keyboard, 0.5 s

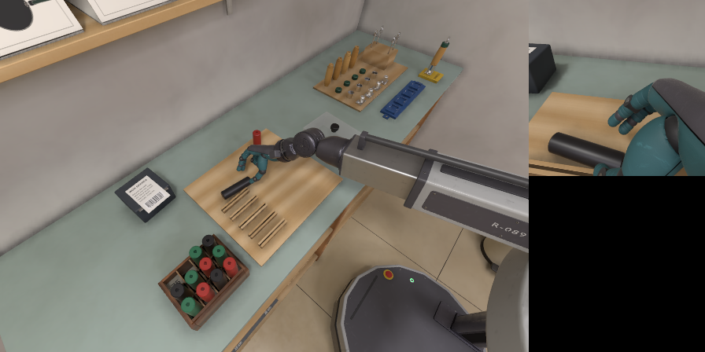R -56 615 454, -47 81 -34, -59 -1 81, 44, tips 15 18 122, 24 76 123, 6 77 123, -8 31 78, -18 32 70. Base. Camera 1538, 0 81 59, 100 0 0

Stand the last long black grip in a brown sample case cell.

> f26 w2 x4 thumb 0 2 0 index 0 -2 0 middle 0 -3 0
